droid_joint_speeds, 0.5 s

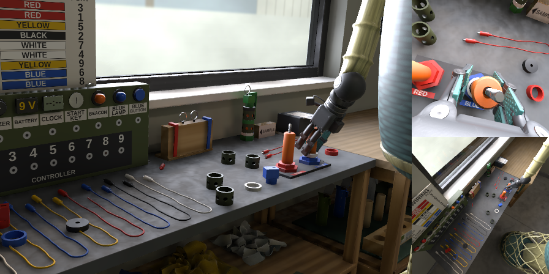R joints 131 51 -17 125 -8 34 -35, 519 -543 61, 49 -11 -86, -21 -98 1, 43. Torso joints 844. Base. Camera 5 784 423, 54 -80 -24, -82 -57 5

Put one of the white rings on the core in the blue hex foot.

[-0.02, 0.01, 0.01, -0.02, -0.01, 0.00, 0.00, 0.70, 0.000, 0.000, 0.000, 0.000]
